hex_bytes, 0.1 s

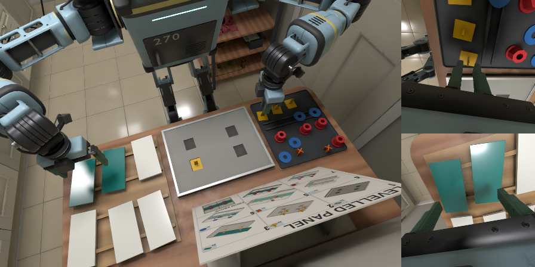R -384 594 243, 1 100 -1, 96 0 29, 110. L 177 642 467, 0 100 -1, 8 -1 -100, 20. Base. Camera 701, -6 86 50, 100 7 0

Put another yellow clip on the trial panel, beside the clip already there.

8008008008008008000007FE80684A800800800D05800800800
